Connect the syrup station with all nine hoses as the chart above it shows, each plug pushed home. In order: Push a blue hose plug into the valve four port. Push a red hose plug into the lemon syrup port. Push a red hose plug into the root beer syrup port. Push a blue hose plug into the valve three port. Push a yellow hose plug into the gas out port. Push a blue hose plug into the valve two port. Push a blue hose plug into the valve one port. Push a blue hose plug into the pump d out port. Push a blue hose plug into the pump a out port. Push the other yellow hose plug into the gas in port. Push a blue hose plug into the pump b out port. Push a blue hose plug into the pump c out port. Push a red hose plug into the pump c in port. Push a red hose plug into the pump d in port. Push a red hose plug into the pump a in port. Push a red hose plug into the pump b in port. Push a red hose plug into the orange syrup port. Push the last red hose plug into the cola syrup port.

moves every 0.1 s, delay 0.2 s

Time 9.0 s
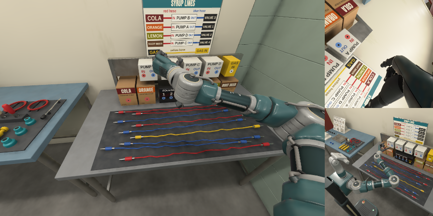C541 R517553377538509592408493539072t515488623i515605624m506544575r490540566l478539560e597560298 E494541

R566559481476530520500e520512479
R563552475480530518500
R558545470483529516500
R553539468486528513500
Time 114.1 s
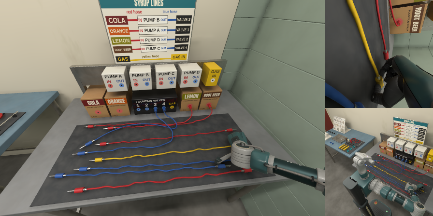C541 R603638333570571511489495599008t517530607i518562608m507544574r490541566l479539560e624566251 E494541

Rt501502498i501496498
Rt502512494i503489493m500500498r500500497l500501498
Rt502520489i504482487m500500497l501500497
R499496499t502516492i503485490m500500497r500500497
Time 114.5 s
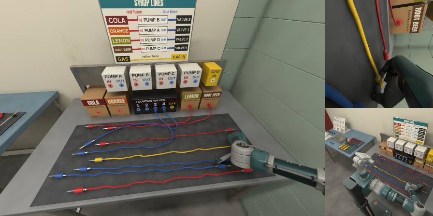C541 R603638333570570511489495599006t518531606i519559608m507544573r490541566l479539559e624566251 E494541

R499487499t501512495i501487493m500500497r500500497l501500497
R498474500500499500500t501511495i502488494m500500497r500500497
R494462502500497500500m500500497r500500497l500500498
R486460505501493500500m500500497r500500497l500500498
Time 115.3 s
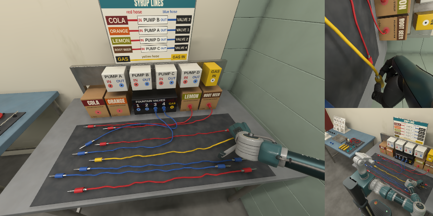C541 R594620337566571524472494596004t518532606i519560608m507544566r491540559l479540553e625558248 E494541

R464492513501480501500t502515492i503483490m500501498r499501498
R464494513501480501500t502517490i502482487l500501499
R464495514501480501500t504519490i500480486r499501499
R465497514501480501500t505521488i504478484r500502499
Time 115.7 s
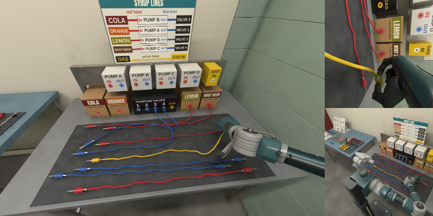C541 R579616344556572542446493584004t516533606i520560609m507545563r490542556l479541551e625561250 E494541

R465498514501480501500t505522486i505477482l500501500
R466499514501481502500
R466499515501481502500e495508514
R465499515501480501500
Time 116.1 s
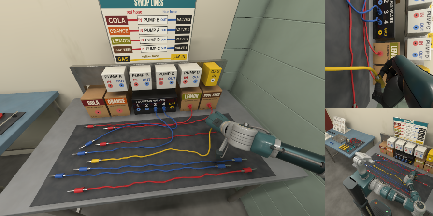C541 R564615351540572557424491565004t518533606i518559608m507545563r490543556l478542551e623566254 E494541

R465500515500480501500
R466500514500480501500
R466498515501480501500
R466498514501481501500
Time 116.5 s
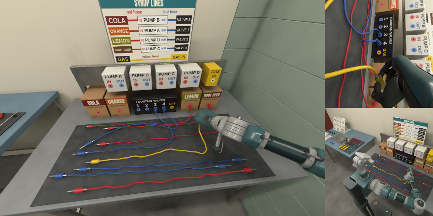C541 R550615357524573565411490544004t519533606i518559608m507545563r490543556l478542551e620571262 E494541

R466497515501481501500
R466497516501480501500
R466496518501480501500
R468497522501482501500
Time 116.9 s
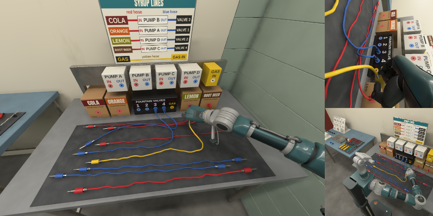C541 R536614364503572569402488517004t519533606i518559608m507545563r490543556l478542551e615573273 E494541

R472499529500485501500
R479501530500489501500
R487501526
R495501517
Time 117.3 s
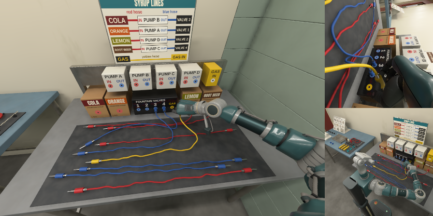C541 R523613375485572568401486493004t519533606i518559608m507545563r490543556l478542551e605577286 E494541

R499500508
Rt500520489i505479485
Rt500516491i504482487m500501499l500500499
Rt499512494i503485491m500501498r500501499
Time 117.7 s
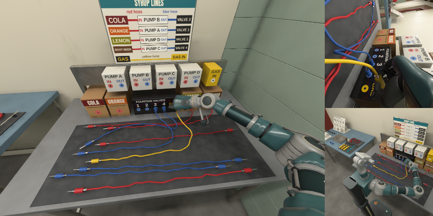C541 R521613381483571568402486490004t519533606i518559608m507545563r490543556l478542551e602578289 E494541

Rt499509495i503487492r500500499
Rm500499500
hold
hold
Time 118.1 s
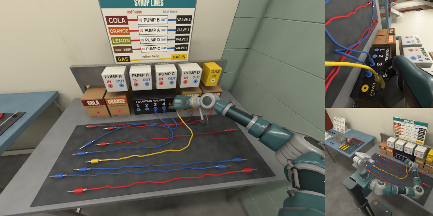C541 R521613381483571568401486490004t517533606i521559609m507546561r490544555l478542550e602578289 E494541

R497514501497499500500
R496527503493497499500t503509496r500500501l501500501
R495534504491496499500
R495531505491497499500
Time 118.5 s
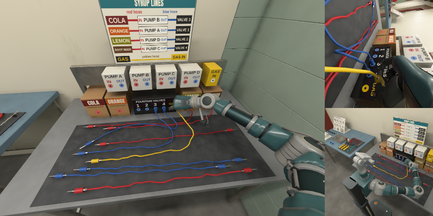C541 R520617382482573565402486489003t516533606i523559609m507545562r490543555l478542550e599581290 E494541

R496524508493498499500t504509496
R497515512496498499500
R498507508e490500509
hold
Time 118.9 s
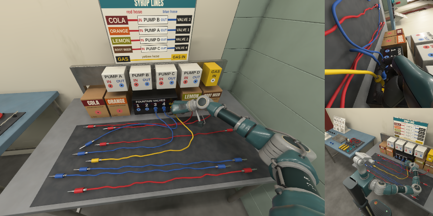C541 R519629385480581555402485486004t517533606i523559609m507545562r490543556l478542551e592585295 E494541

R500500499
hold
hold
hold
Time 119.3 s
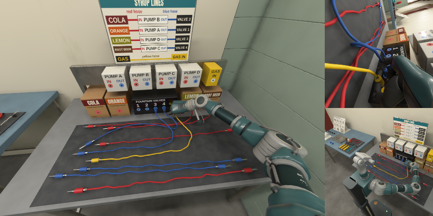C541 R518630386480581555402486486004t517533606i523559609m507545562r490543556l478542551e591585296 E494541

R499500499
Rt504509496i498487491
hold
hold
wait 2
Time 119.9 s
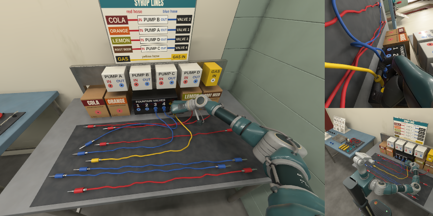C541 R518630386480581555402486486004t519532607i524559608m507545562r490543556l478542551e591585296 E494541

hold
hold
R499500500501506500500
R499499500502511500500t503510495
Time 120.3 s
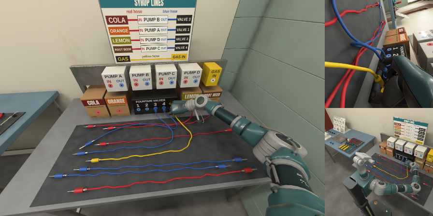C541 R518630386481581555402486487004t519532607i524559608m507545562r490543556l478542551e591585296 E494541

R499498500502513500500
R498498500502513500500
R498500500502508500500
R498500499
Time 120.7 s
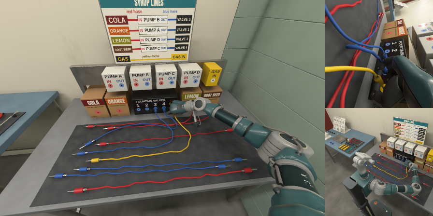C541 R519629387490580560401486503004t520532607i524559608m507545562r490543556l478542551e594582294 E494541

hold
hold
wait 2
R499500500500500501500
R499500502
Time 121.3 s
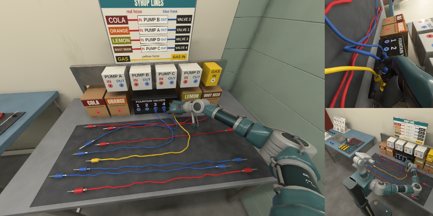C541 R518629387492579561401486505004t521532607i524559608m507545562r490543556l478542551e595582294 E494541

R498501503
R497501503
R498501503
R499500504
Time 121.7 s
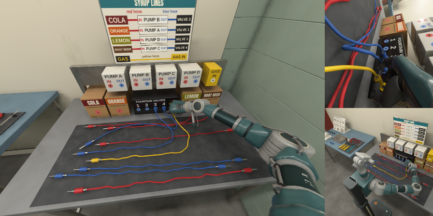C541 R518629388491579561401485504005t521532607i524559608m507545562r490543556l478542551e593583295 E494541

R499500504
R499500499t502513493i498485491
R500500498t501514493i498484491
Ri499485491
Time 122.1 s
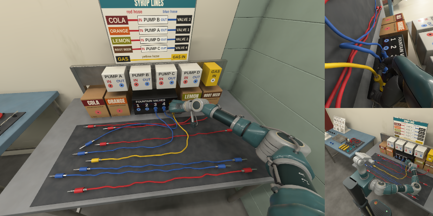C541 R518629389491579561401485504005t522532607i522559607m507545562r490543556l478542551e593583296 E494541

R500500499i502487493
hold
hold
R500500494t499513494i502489494m500501500
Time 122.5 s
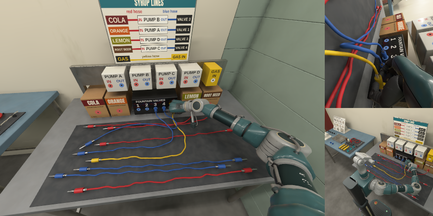C541 R518629389491579561401485504004t523532607i518558607m507545562r490543556l478542551e593583295 E494541

R500500491t498511495i502490495
R500500492
hold
hold
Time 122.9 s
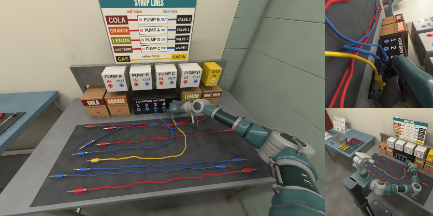C541 R518629387491579561401485505005t522532607i518559608m507546562r490543556l478542551e594583294 E494541

hold
R500500500501493500500
R500500500503485500500
R499499500504481500500t499512494i502488493m500500501
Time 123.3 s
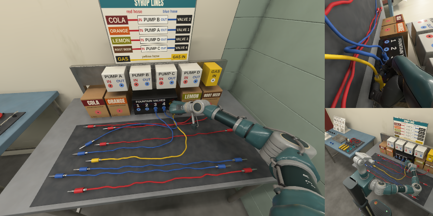C541 R518629387489579561401485501005t521532607i519559608m507546562r490543556l478542551e594583294 E494541

R498499499503482500500t500514492i503486491
R498499499502488500500t500517491i503484490
Rt500519489i504482488
hold
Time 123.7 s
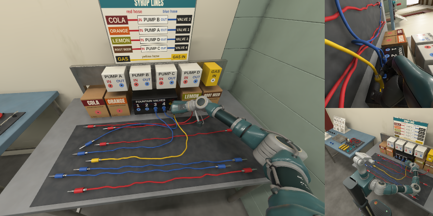C541 R517629387474576560404485478005t521532607i518559608m507546563r490543556l478542551e590587295 E494541

Rt499514492i502486491m500500499r499500499l500500499
Rt499510495i502489494
R499501500i501489493
R498501501i499488492
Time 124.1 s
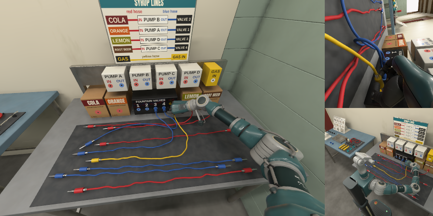C541 R517629387473576560404485476005t520532606i521559608m507546562r490543556l478542550e590587295 E494541

R497501502
R497501502i503488493l500500501
R498501502
R498501503
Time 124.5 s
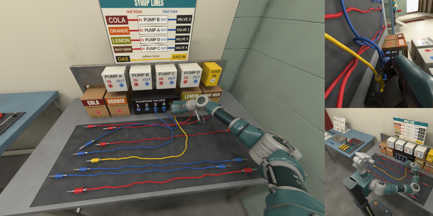C541 R517629388474576559404485476005t519532607i518559608m507546562r489543555l478542550e589588296 E494541

R498501503
R498500504
R499500499500500500500t501512494i500486491m500500501l501500500
hold
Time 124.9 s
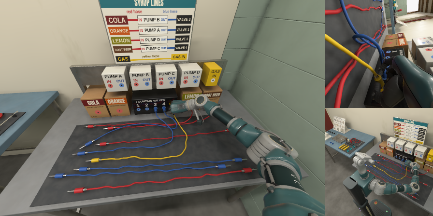C541 R516630389474576559404485476005t519532606i522559608m507546562r489543555l477542551e588588297 E494541

hold
Ri503486492
hold
hold
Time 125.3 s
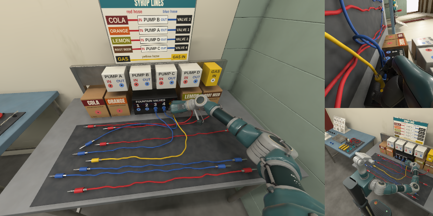C541 R516630388473576559404485476005t520532606i518559608m507546563r489543555l478542551e588588296 E494541

R500500497t500516492i503483489
R500500494t501518490i504481487
R499500494t501518491i504482488
Rt500513494i502485491m500500499
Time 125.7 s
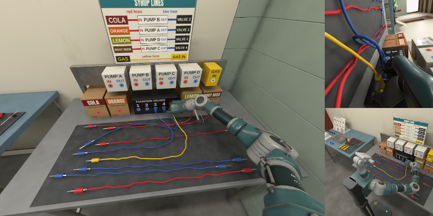C541 R516629388473576559404485476005t520533606i519559608m507546563r489543555l478542551e589588296 E494541

Rt500510496i502488494
hold
hold
hold
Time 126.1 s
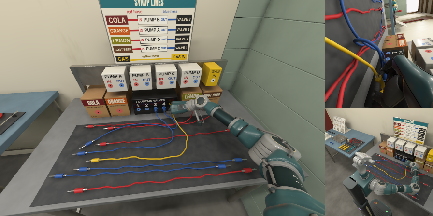C541 R516629387473576559404485476005t519532607i518559608m507546562r489543555l478542551e589588295 E494541

hold
hold
R502500499494502499500
R503500498490504499500
R502500498492504499500
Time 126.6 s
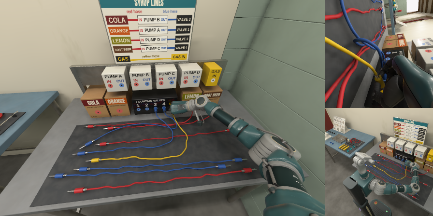C541 R517630387475579556403484479005t519532607i518559608m507546562r489543555l478542551e589587296 E494541

hold
R500500499
hold
hold
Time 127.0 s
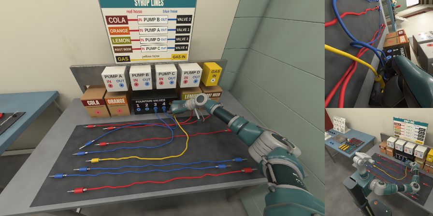C541 R518630386477582552403484482005t519532607i518559608m507546562r489543555l478542551e589586297 E494541

hold
R498500499
R498500500
R497501501
R497501502501500500500
R496501502t500510495i503488492m500500501
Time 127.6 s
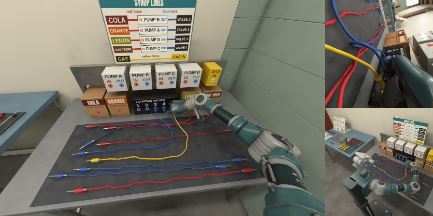C541 R517630387477582552403484482005t519532607i518559608m507546562r489543555l478542551e588586297 E494541

R496501502
R497501503
R498500503
R499500504
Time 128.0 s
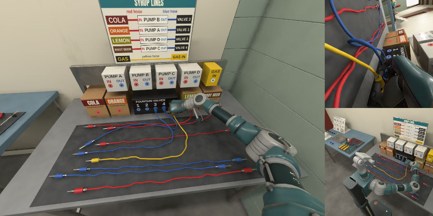C541 R516630388477582553403484482005t518532606i521559608m507546563r489543555l478542551e587587298 E494541

R500500499t501513494i500485491
hold
Ri501484490
R499500500
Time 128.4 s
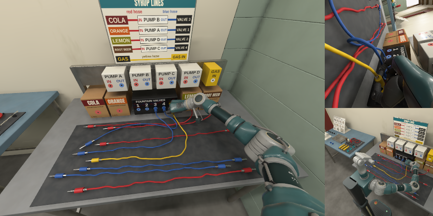C541 R516630388477582553403484482005t518533606i518559608m507546563r489543555l478542551e587587298 E494541

hold
hold
R500500497500500500500t501516492i504483488
R500500494t501518491i504481487
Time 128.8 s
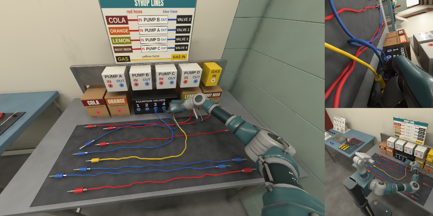C541 R516630388477582553403484482005t518533606i518559608m507546563r489543555l478542551e587587298 E494541

R500500494t501517491
Rt500513494i503485490m500500499l500500499
Rt500509496i502488493
hold
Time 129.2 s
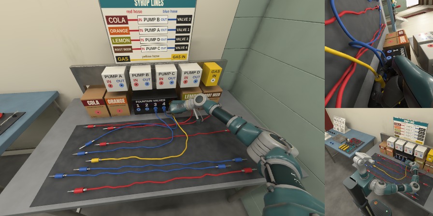C541 R516630387477582553403484482005t518533606i519559608m507546563r489543555l478542550e588587297 E494541

Rt501509496l501500501
hold
hold
hold
